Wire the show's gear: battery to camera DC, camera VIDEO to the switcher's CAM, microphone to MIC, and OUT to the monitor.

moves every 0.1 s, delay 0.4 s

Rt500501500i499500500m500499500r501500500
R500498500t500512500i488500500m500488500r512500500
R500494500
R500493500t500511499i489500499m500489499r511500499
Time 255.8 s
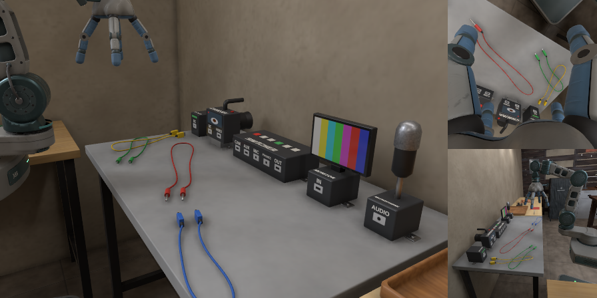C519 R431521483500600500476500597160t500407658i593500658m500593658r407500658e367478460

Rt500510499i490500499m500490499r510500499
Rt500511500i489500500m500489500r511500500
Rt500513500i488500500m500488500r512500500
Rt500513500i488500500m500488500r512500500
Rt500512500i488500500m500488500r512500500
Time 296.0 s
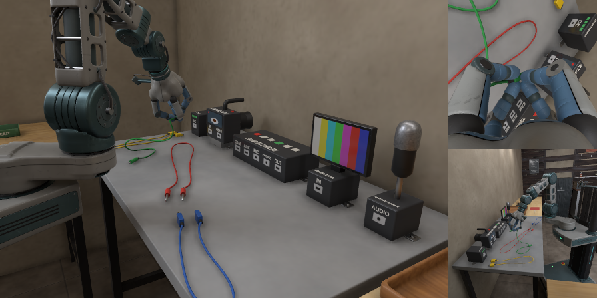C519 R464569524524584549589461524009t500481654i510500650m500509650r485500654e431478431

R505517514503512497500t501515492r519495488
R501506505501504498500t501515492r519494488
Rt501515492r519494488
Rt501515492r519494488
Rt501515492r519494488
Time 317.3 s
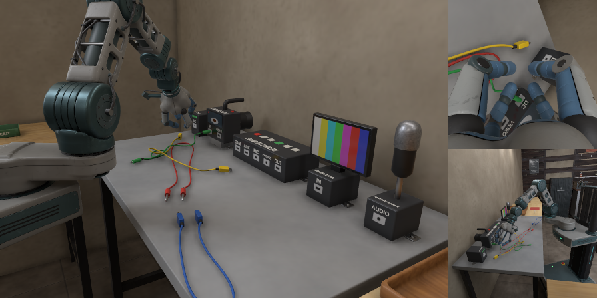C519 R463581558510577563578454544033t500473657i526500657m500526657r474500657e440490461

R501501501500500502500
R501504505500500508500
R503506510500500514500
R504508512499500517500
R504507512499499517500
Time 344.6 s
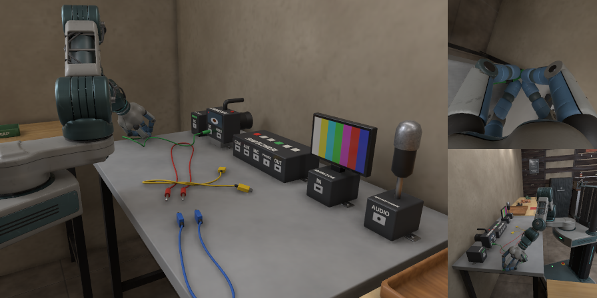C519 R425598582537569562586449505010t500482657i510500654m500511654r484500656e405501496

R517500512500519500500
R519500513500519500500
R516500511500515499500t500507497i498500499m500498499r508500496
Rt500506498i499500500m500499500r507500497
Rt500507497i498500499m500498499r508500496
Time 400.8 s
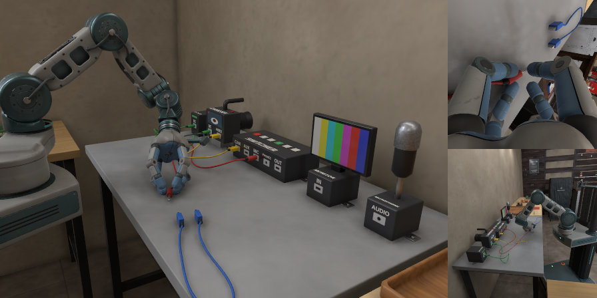C519 R467598449509563422434445448025t500479657i523500657m500523657r479500657e422506493

Rt500507498i490500495m500491495r512500496
Ri491500495m500492495
Rm500495497r511500495
Ri497500498
R500499501
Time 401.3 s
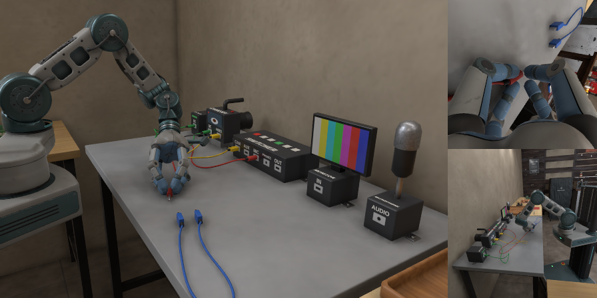C519 R467598450509562422434445449017t500481656i516500656m500517656r481500656e422506494

R500494501
R499483502
R499476503t500504498i501500501m500501501r507500497
R500483502t500502499i504500502m500504502r504500498
hold
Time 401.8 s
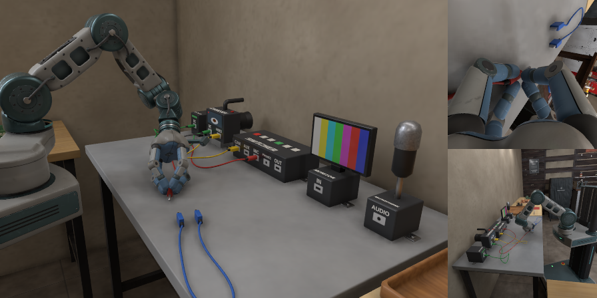C519 R467598450509563423434445448012t500481657i510500653m500512653r482500657e422506494

Rt500503499
hold
R501498499500499500500
R510493494500491500500
R520488487500483500500
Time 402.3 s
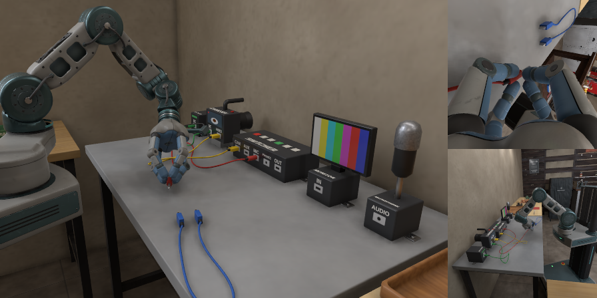C519 R466591451509563423434445448016t500480657i513500655m500515655r481500657e419501492

R530486481500476500500
R537485477501472500500t500505498i498500499m500499499r506500497
R541488474501472500500t500506498i497500499m500497499r508500497
R543491472500474500500t500506497i496500498m500496498r509500496
R545495472500476500500t500507497i496500498m500496498r510500496
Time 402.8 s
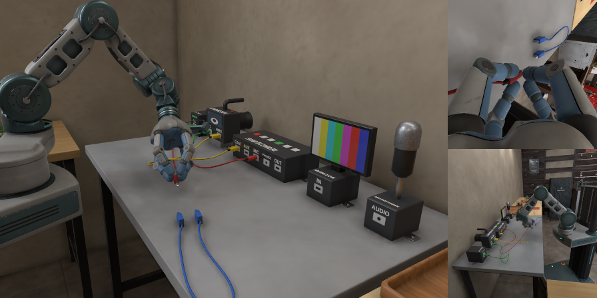C519 R473587447521563425444445438017t500480657i514500655m500515655r481500657e417498490

R546497472501477500500i496500498m500496498r511500495
R545497471501477500500t500507497e511493467
R545498471501477500500e510497465
R545498470501477500500e515499464
R545498469501476500500
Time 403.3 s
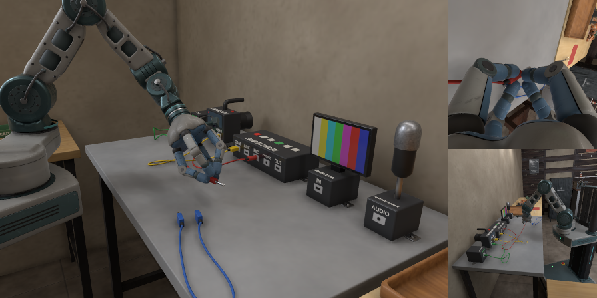C519 R496583434552564443479445419013t500480657i511500654m500512654r482500657e417490475

R546500469501476500500
R545500468501476499500
R544501468501476499500
R545502467501476500500
R545503468501475500500
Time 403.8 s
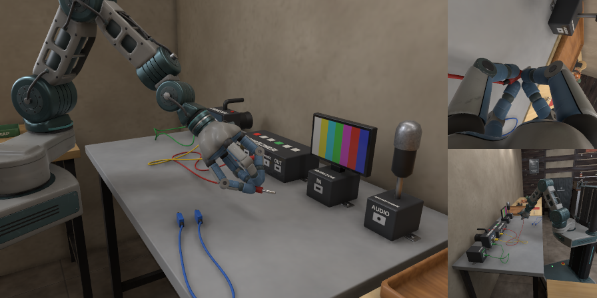C519 R521582420569565469514445417012t500480657i510500654m500512654r482500657e426488457

R546505469501474500500
R546509471501472500500
R545513475501471499500e547546437
R540515479500473499500
R531514485500477500500
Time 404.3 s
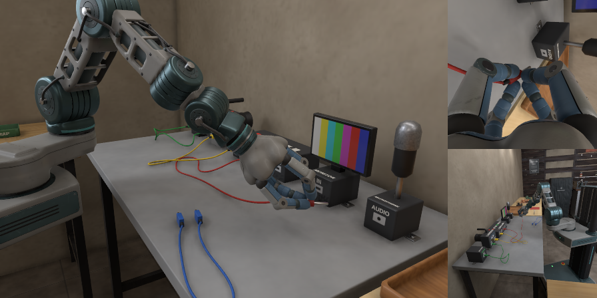C519 R545583405575566500547446430012t500480657i510500654m500512654r482500657e444496434

R517508492500486500500
R506503497
R500500501t500506497i499500499m500499499r509500496
R500501500501500499500t500503499i503500501m500503501r505500498
Ri504500502m500504502r504500499
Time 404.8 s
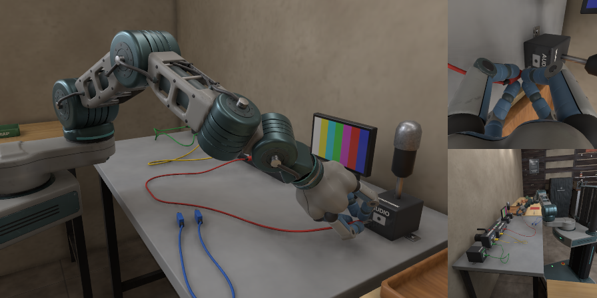C519 R565590395567566533573447457012t500480657i510500654m500512654r482500657e467517405

Rr504500498
hold
hold
R502499504499500501500
R504498508
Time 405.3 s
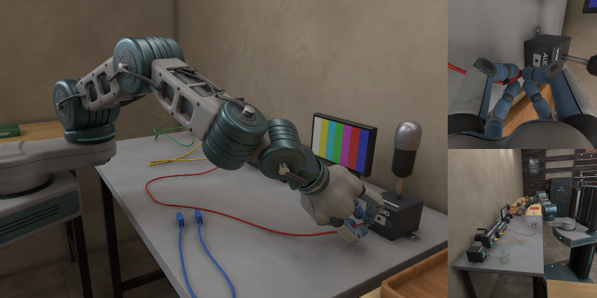C519 R566590395567565535574447459016t500480657i513500655m500515655r481500657e469519401

R506498509499500501500
R506500505
R505500503
R504500502
R504499502
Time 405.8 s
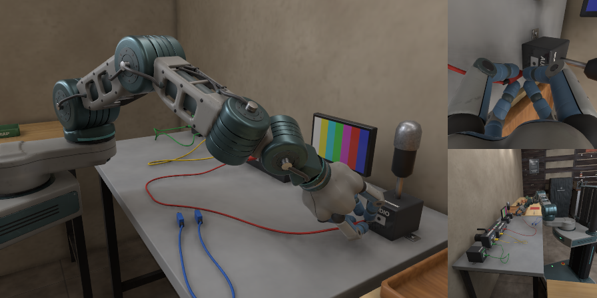C519 R567590397566566534574447459017t500480657i514500655m500516655r481500657e469519403

R504500502
R504500502
R504500502
R503500502
hold
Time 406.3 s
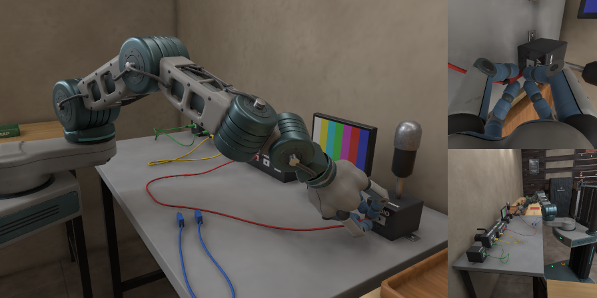C519 R569590399566567534574447459017t500480657i514500655m500516655r481500657e471519404

R500499500
hold
hold
hold
R502500501
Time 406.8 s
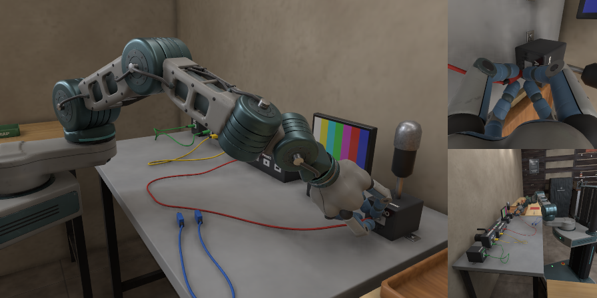C519 R571590400566567534574447459017t500480657i514500655m500516655r481500657e472520404

R503500502
R504500502
R503500502
hold
R501500501t500502499i498500499m500498499r503500499
Rt500500501i502500502m500501502r498500502
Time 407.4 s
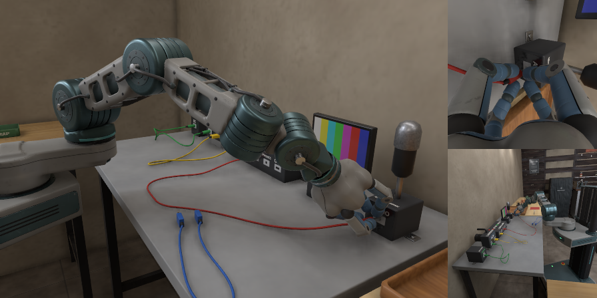C519 R572590400566567534574447459017t500480657i514500655m500516655r481500657e472520404

Rt500499500i500500501m500500501r499500500
Rt500503499i495500498m500495498r504500498
Rt500499500i499500500m500500499r499500500
R499500500t500502499i496500498m500496498r503500499
Rt500502499i496500498m500496498r504500499
Rt500499500i501500499m500500499r500500499
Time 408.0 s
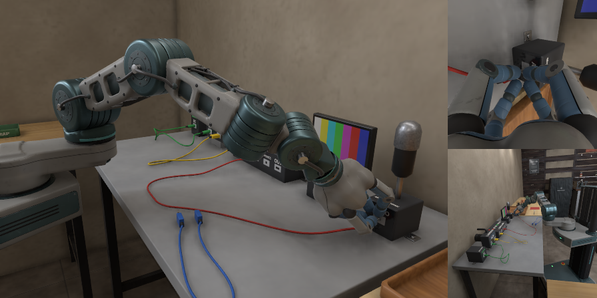C519 R572590400566567534574447459014t500483656i515500656m500516656r485500656e473520405

Rt500492502i510500502m500509502r491500502
Rt500488502i516500503m500514503r485500503
Rt500490502m500513503r487500503
hold
hold
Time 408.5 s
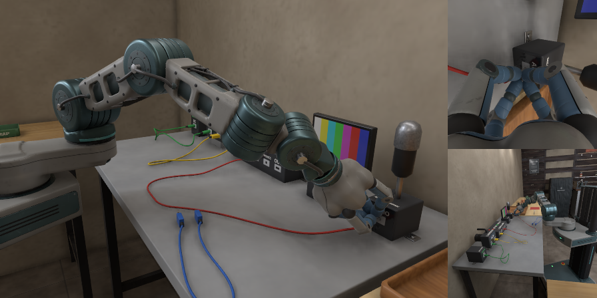C519 R572590400566567534574447459008t500485655i511500655m500513654r488500654e473520405

Rt500499500r498500500
hold
R498503499502499497500
R496506498504498493500
R495508496505498491500
R496508497505497491500
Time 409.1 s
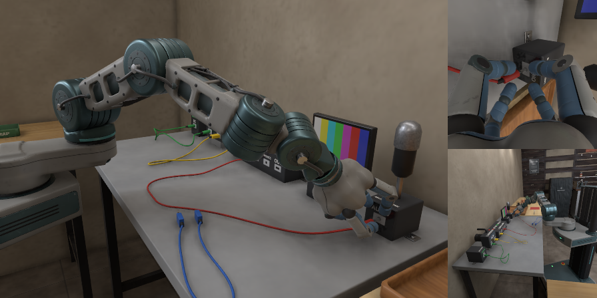C519 R572590400566567534574447459035t500473658i527500658m500527658r473500657e473520405

R496508498505497491500
R496507497505498492500
R497504498503499495500
R499502499501499498500
hold
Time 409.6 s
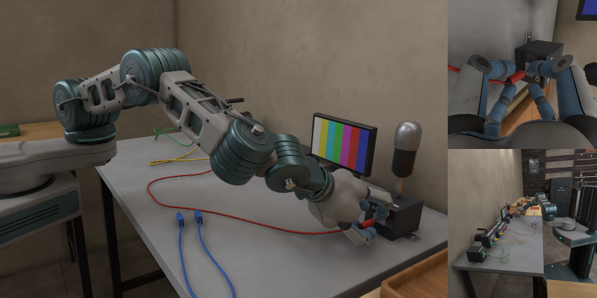C519 R571592400572557540570442458036t500472658i527500658m500528658r472500657e471525400

R500500500
Rt500505500i495500500m500494500r505500500
hold
Rt500505500i495500500
Rt500506500i495500500m500494500r505500500
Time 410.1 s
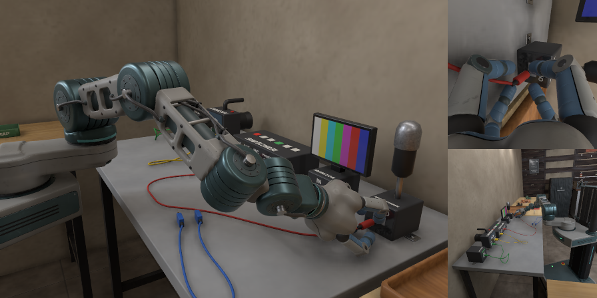C519 R570594399575549544566438457036t500472658i527500658m500528658r472500657e471529396

Rt500505500i495500500m500494500r505500500
Rt500506500i495500500m500494500r505500500
Rt500506500i495500500m500494500r505500500
Rt500501500i495500500m500494500r499500500
Ri495500500m500499500r499500500
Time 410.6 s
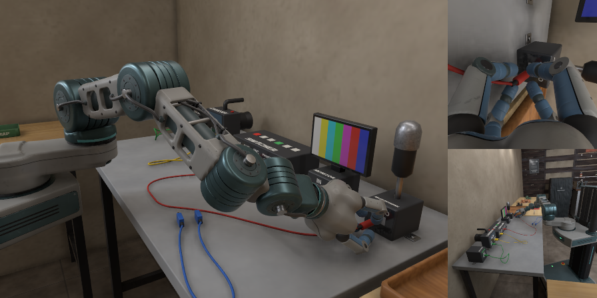C519 R570594399575549544566438457024t500479658i522500658m500521658r478500657e471529396

Rt500499499i494500500
Ri497500500m500500499
Rt500511495i487500492m500483492r514500493
Rt500520489i475500482m500471482r528500484
Rt500525484i466500473m500463473r536500475
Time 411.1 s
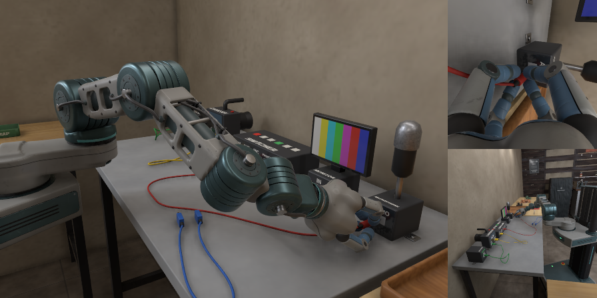C519 R570594399575549544566438457014t500482658i515500658m500515659r480500658e471529396

Rt500522487i471500479m500467477r532500479
R499501500500500500500t500522487i470500478m500466476r533500478
Rt500523486i469500476m500465474r535500476
hold
R500501500
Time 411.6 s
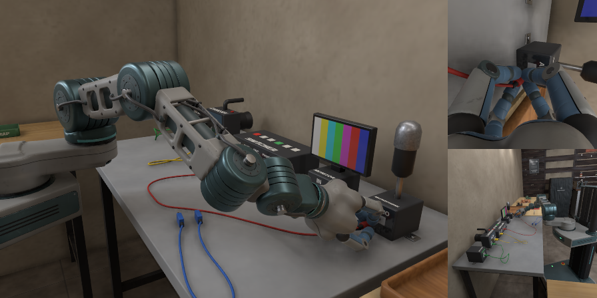C519 R570594399575549544566438457008t500485656i510500656m500513657r482500657e471529396

hold
R499500501
R499499502
R501499503
R504500504
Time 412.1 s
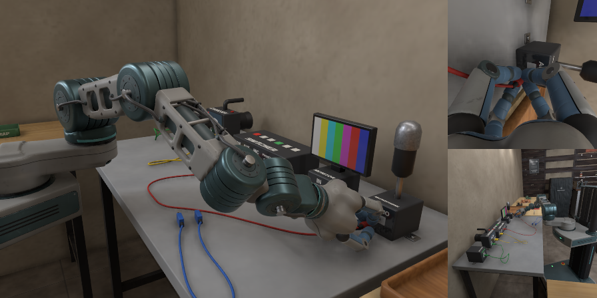C519 R570594399575548544565438457008t500486656i510500656m500513657r482500657e471529396

R506500505t500520488i472500479m500468477r532500479
R506500505t500523486i469500476m500465474r535500476
R505500505
hold
hold
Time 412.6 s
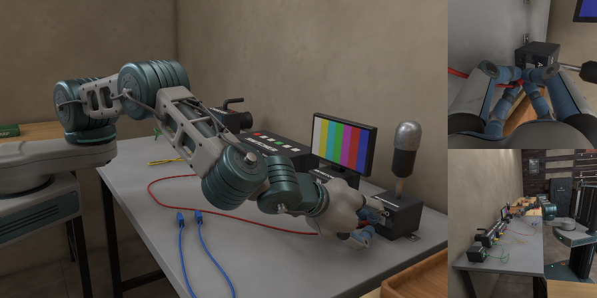C519 R571593400575549544565438456008t500486656i510500656m500512657r482500657e471529396

hold
R505501505
R510502508
R510502509
R510502509
hold
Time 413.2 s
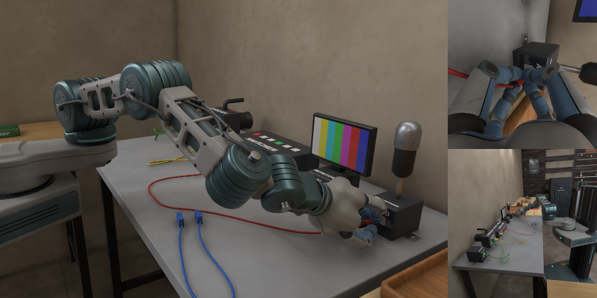C519 R572593400575549544565438456008t500486656i510500656m500512657r482500657e472529397

hold
hold
hold
R501501504
R499500502
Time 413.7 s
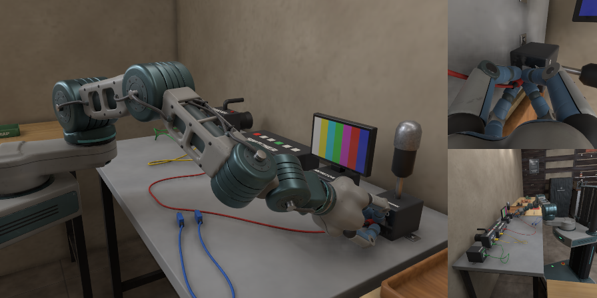C519 R574593401575549544565438456007t500486656i509500655m500512657r482500657e474530397

R498500501
R496500500
R496500499
hold
hold
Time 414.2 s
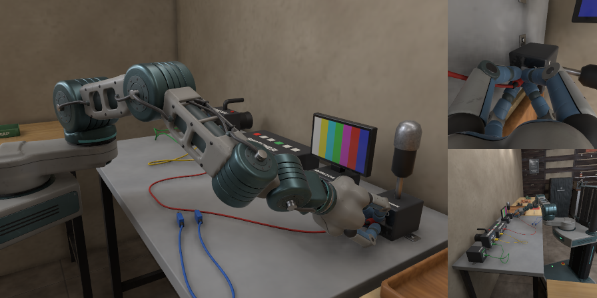C519 R574593402576549544565438456007t500486656i509500656m500512657r482500657e473530397

R498501500
R498501501t500522486i470500477m500466475r534500476
Rt500515491i480500485m500475483r526500484
Rt500501498i499500497m500495495r508500495
R498500500t500491501i513500502m500510500r495500500
Rt500490501i515500502m500512500r494500500
R499500501t500490502i516500503m500513502r493500501
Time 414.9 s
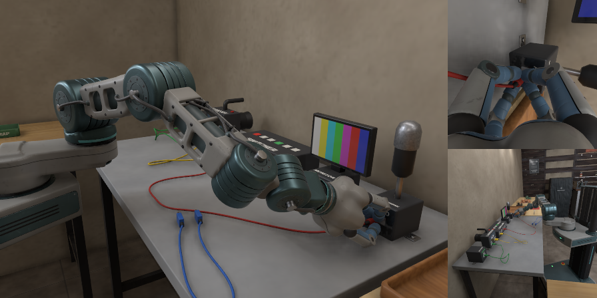C519 R574593402576548544565438456008t500486656i509500655m500512657r482500657e473530397

Rt500496501i507500501m500507501r496500501
Rm500502500r499500500
Rt500499500i502500500m500502500r498500500
R498499499
R496499498i503500500
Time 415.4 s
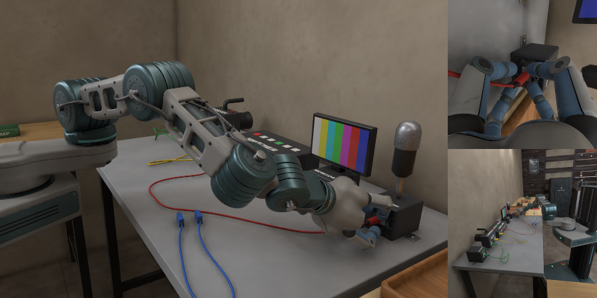C519 R574594402575549544566438457031t500475658i525500657m500525657r476500657e473529397

R494496497i501500500e495500501
R492490494
R488480486
R487475479
R491482484
hold
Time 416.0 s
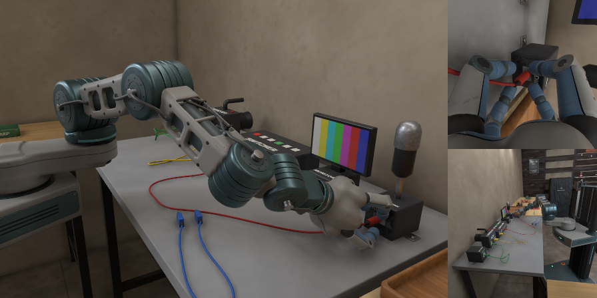C519 R572593401575549544566438457034t500473658i527500657m500527657r473500657e472529397

R500500501
R500500500
hold
hold
R502507504t500499500i501500500m500501500r499500500
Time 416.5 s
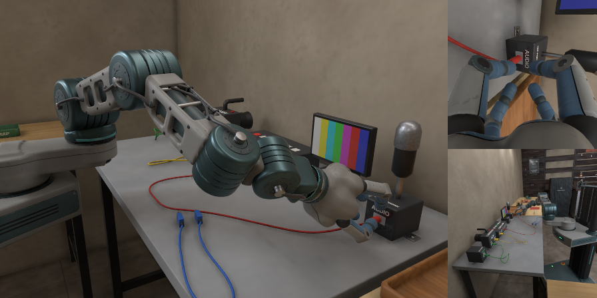C519 R568584395575549544566438457034t500473658i527500657m500527657r473500658e468524394

R504513507500500499500
R505516510501500499500
R505516509501500499500
R507515508
R509514508t500499500
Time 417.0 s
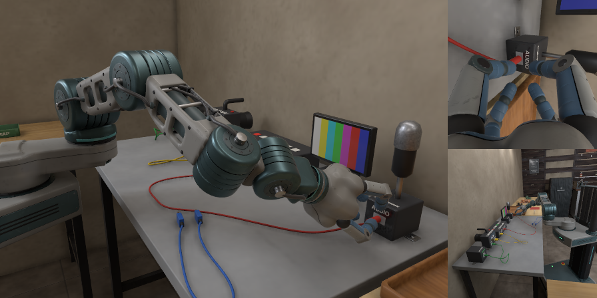C519 R568585395575549544566438457034t500473658i527500657m500527657r473500658e469525394

R507508505
Rt500499500
R500499500
hold
Rt500505500i496500500m500495500r505500500
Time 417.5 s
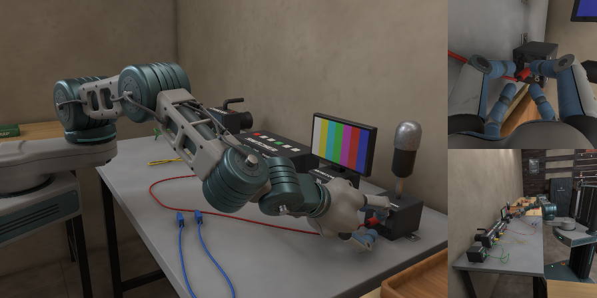C519 R571593400576547545565438456036t500473658i528500657m500528657r472500658e472530396

R501500501500500499500
Rt500505500i496500500r505500500
Rt500505500i495500500m500495500r505500500
Rt500505500m500495500r505500500
Rt500505500i495500500r505500500
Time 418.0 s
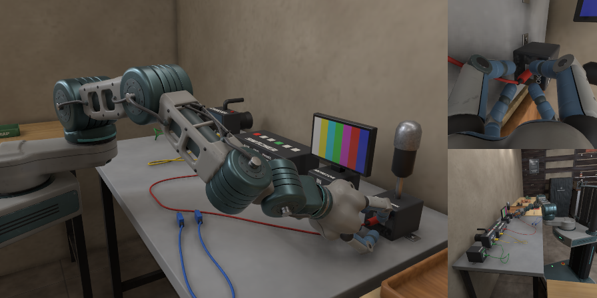C519 R572594400576547545565438456032t500474658i526500657m500526657r474500658e472531396

Rt500505500i495500500m500495500r505500500
Rt500505500i495500500m500495500r505500500
Rt500506500i495500500m500495500r501500500
Rt500504499i495500500m500499500
Rt500500499i495500500m500500499
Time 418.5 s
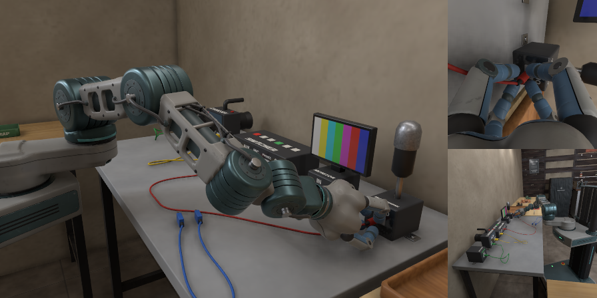C519 R572594400576547545564437456018t500482658i520500657m500519657r481500658e472531396

Rt500500499i495500500m500500499
R501500501t500516492i481500488m500478488r522500488
Rt500527484i467500474m500463475r537500474
Rt500528482i464500470m500461471r540500470
Ri465500472
hold
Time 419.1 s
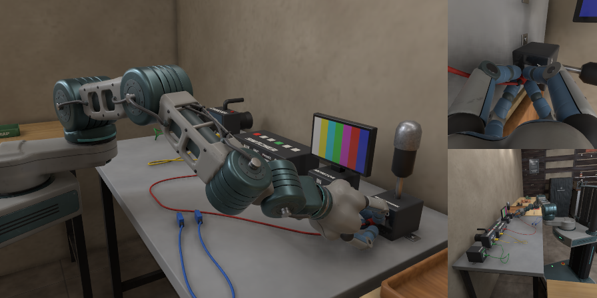C519 R572594400576547545564437456013t500485658i513500658m500517657r482500658e472531396

hold
R504502502
R508502505
R509502506t500529479i462500467m500459466r543500465
R510503506t500532476i459500462m500455461r547500459
Rt500535472i456500456m500453455r550500453
hold
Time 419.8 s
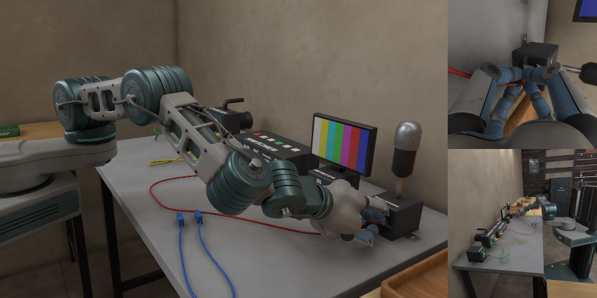C519 R573594401576546545564437456007t500487657i511500656m500514656r484500658e473531396

hold
R505502503
R501501501
R499501500
R498501500
R498501500
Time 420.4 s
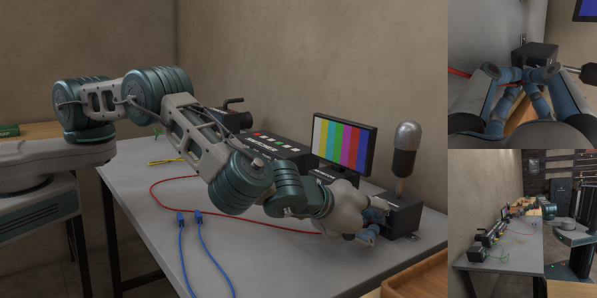C519 R573594401576546545564437456007t500488656i510500655m500513656r484500657e473532396

R498501499500500501500
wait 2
R499501499
R500501500t500534473i457500457m500453456r549500454
Rt500525482i467500471m500463470r539500468
Rt500505495i491500492m500488492r515500490
Rt500490500i511500501m500508500r495500499
Rt500488501i514500502m500511501r491500500
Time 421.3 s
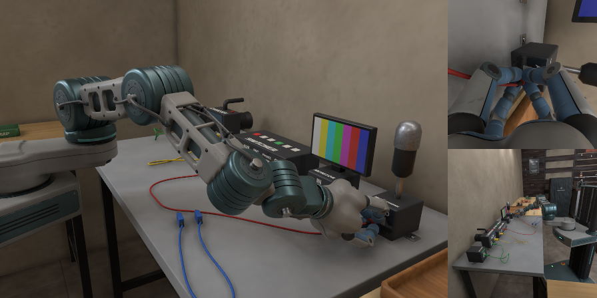C519 R573594401577546545564437456007t500488656i510500655m500514656r484500657e473531396

R500500500t500487502i515500503m500512502r491500501
Rt500494501i509500502m500508502
Rt500499501i502500501m500502501r498500501
R499500500t500499500i502500500m500502500r498500500
R498500499i501500500m500501500
R496499498
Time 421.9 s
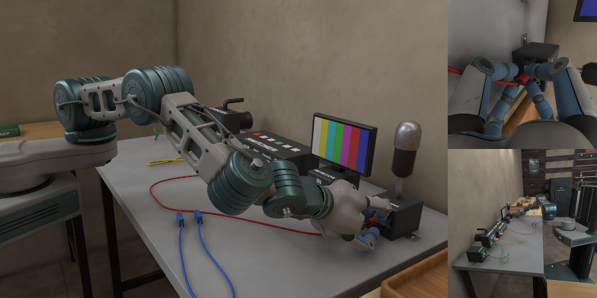C519 R573594401576546545564437456028t500476657i523500657m500523657r477500657e473531396

R494495497
R492490495
R489481487
R487475479
R490482483
